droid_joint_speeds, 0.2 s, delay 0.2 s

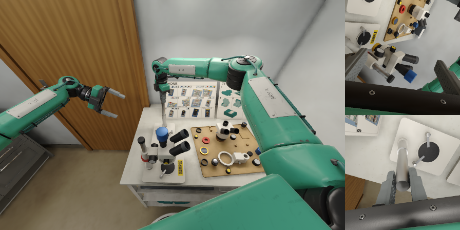R joints 101 23 -107 69 -76 82 122, 727 -149 263, 0 0 -100, -98 -19 0, 22. L joints 81 37 -76 76 -42 78 -150, 646 96 327, -29 -81 -50, 9 -55 83, 110. Torso joints 709. Base. Camera 137 -25 686, 70 -22 -68, -30 -95 0

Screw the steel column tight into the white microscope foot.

[0.04, -0.03, -0.08, -0.02, 0.05, -0.01, 0.96, 0.67, 0.00, 0.00, 0.00, 0.00, 0.00, 0.00, 0.00, 0.00, 0.000, 0.000, 0.000, 0.00]
